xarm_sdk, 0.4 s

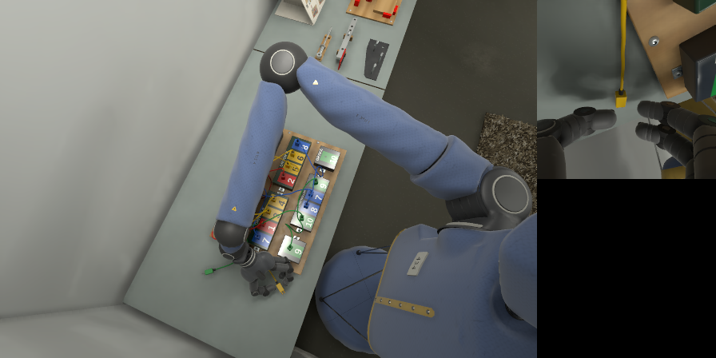R 456 122 891, -60 18 -78, -52 -83 20, 24, tips 0 -24 159, 15 22 160, -15 23 160. Base. Camera 434 118 2005, 17 -28 -95, -92 -39 -5
arm.set_servo_cartesian([456.5, 121.8, 891.2, 165.5, 36.2, -40.4])
arm.set_gripper_position(134)
arm.move_thumb(0.0, -23.9, 158.7)
arm.move_index(15.2, 22.5, 160.4)
arm.move_middle(-15.2, 22.7, 160.5)
base.move(0.0, 0.0, 0.0)

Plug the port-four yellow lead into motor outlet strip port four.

arm.set_servo_cartesian([455.7, 121.3, 881.3, 165.7, 36.1, -40.6])
arm.move_thumb(0.0, -24.2, 158.9)
arm.move_index(15.2, 22.6, 160.9)
arm.move_middle(-15.2, 22.6, 160.6)
